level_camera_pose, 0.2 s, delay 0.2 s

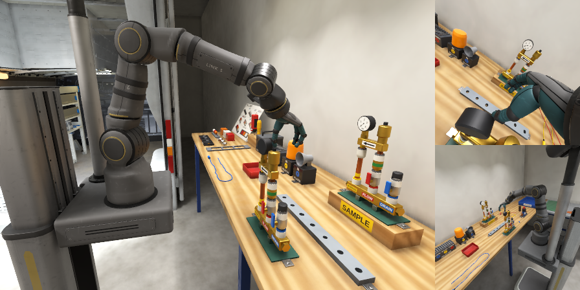R 197 171 629, -5 97 25, 98 0 20, 54, tips 13 8 105, 20 74 105, 5 74 105. Base. Camera 447, 0 27 96, 100 1 0
R549543407495597525598500520054t500500500i500500500m500500500 B500500500

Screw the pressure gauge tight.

R539543407495597525598499521059t498495499
